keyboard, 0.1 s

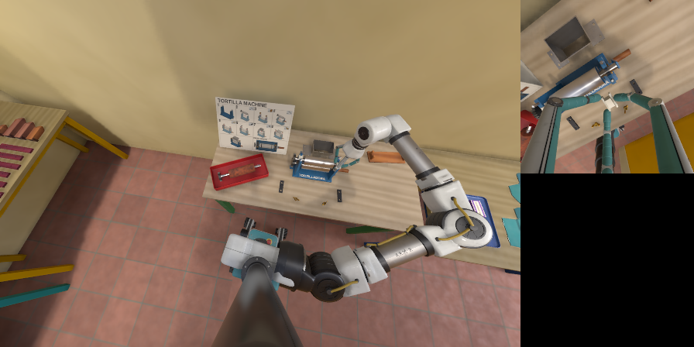R 385 798 353, 0 100 -1, 32 -1 -95, 29, tips 0 -21 199, 18 11 200, -18 10 199. Base. Camera 1018, -1 93 36, 100 1 0

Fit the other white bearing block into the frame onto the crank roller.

> d7 f9 w9 x2
